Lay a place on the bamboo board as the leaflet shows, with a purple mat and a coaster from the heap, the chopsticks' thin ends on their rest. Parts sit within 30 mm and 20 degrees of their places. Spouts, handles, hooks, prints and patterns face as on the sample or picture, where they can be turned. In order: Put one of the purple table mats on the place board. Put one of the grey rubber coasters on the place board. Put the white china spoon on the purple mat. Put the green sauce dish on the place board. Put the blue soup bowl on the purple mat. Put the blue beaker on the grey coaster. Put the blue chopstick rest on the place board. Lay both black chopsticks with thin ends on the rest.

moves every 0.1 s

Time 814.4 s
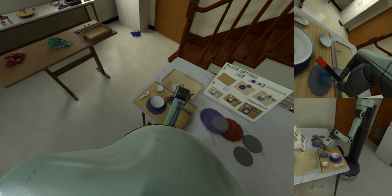C557 R564675363537593506488498599000t520543648i522569650m508554576r486552568e516664265

R502501455499482500500
R502502455499482500500
R501505455499482500500
R501510456499482500500
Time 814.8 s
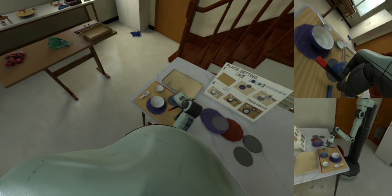C557 R564676344535592517461498592000t520543648i522569650m508554576r486552568e512666252

R502517460499483500500
R502524465499483500500
R502530476499484500500
R501532486499486500500
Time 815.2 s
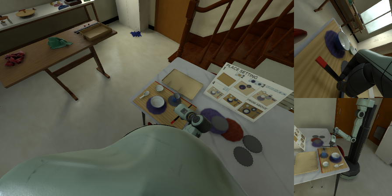C557 R565685330530592526438498579000t520543648i522569650m508554576r486552568e508666246

R501528494499489500500
R501522498499491500500
R500516499499495500500
R499511500499498500500
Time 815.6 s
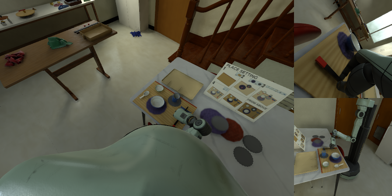C557 R565696328527592529428499569000t520543648i522569650m508554576r486552568e508666246

R499506500
R500502500
hold
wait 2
Rt501507498i501494498
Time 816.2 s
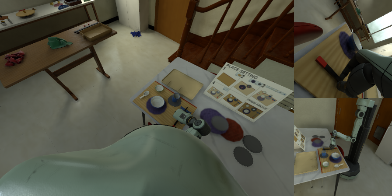C557 R565697328526592529428499569000t520543648i522569650m508554576r486552568e508666246

Rt500502499i500498499
R500500500500499500500t500499500i500501500
hold
Rt500499500i500501500
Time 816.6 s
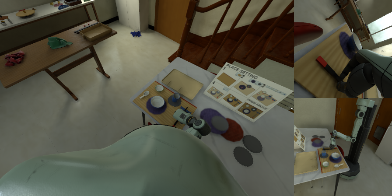C557 R565697328526592529427499568001t520542648i522570650m508554576r486552568e508666246

Rt500499500
R500499500500499500500t500497500i499503500
R500497500t500493500i499507500m500499503r500498503
R500489498t500490500i499510500m500499504r500497507
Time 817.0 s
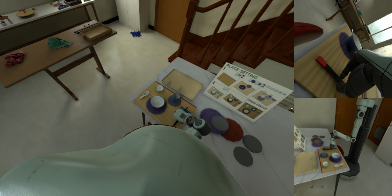C557 R565697328526592529426499568006t519539648i521573650m508554576r486552568e508666246

R501479495501502501500t500488500i498512500m500499509r500497508
R508473493502508504500t500488500i499512500m500500506r500498507
R515471492503514507500t500488500i499512500m500500503r500500505
R520471491503516508500t500491500m500500503r500500504
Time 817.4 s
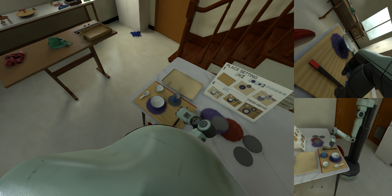C557 R568686325524593529435493576027t519525648i520588650m508553584r487548577e510666247

R523472491503516508500i500505500m499499505
R524474491503516507500
R523476492503515507500
R519480493502513506500
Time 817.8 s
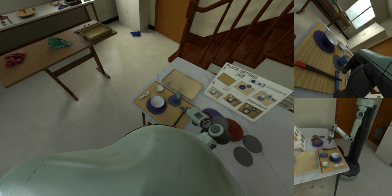C557 R578674321520594528457482588034t519519648i520593650m507552589r487548580e516666249

R516484494502510504500
R509491497501505502500
R503498499500502501500
R500500500
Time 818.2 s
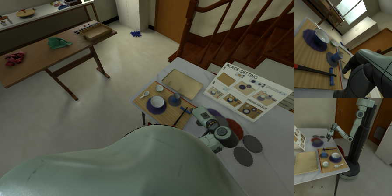C557 R582669319518594528466479592034t519519648i520593650m507552589r487548580e519665250

hold
hold
hold
hold
